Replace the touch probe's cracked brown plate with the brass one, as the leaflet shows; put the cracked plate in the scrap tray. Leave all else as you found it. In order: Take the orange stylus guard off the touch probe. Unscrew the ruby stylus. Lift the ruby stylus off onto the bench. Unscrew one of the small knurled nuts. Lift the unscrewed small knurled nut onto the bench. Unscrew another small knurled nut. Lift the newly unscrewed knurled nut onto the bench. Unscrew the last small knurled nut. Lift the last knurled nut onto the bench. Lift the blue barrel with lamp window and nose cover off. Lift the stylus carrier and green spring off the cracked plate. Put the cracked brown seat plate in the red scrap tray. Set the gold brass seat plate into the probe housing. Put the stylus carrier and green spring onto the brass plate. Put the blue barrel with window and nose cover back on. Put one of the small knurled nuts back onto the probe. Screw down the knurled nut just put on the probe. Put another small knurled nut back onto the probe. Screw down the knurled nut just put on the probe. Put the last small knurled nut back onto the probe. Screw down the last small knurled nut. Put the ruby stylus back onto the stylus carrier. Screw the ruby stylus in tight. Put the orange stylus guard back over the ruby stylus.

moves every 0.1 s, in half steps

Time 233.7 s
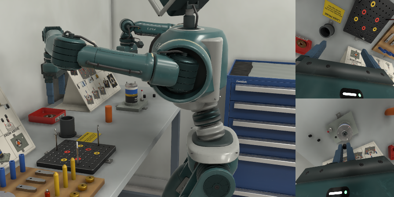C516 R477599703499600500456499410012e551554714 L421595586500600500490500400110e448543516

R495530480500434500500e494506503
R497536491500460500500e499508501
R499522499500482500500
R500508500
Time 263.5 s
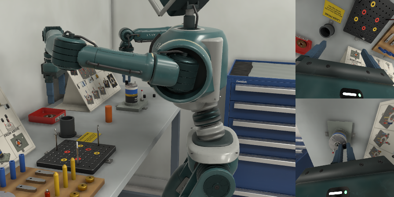C516 R477609701499600499401499513012e551554714 L421595586500600500490500400110e448543516

R499500499500614500500
R499500499500614500500
R499500499500612500500
R499500499501612501500
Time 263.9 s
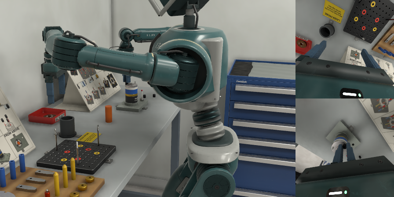C516 R477609701499600499442500582012e551555714 L421595586500600500490500400110e448543516

R499500499501614501500
R499500499500614503500
R499500499500614503500
R497500500500614500500e500506503
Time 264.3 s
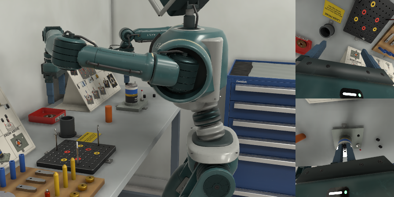C516 R477609701499600499522501598012e551554714 L421595586500600500490500400110e448543516

R497500500500612500500
R497500500500612500500
R497500500501614501500
R499500501501614501500
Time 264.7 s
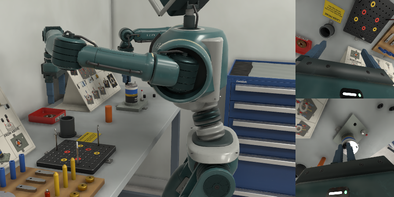C516 R477609701499600499586501550012e551555714 L421595586500600500490500400110e448543516

R499500501501614501500
R499498501500614500500
R499498501501614501500
R499498501501614501500e501506501
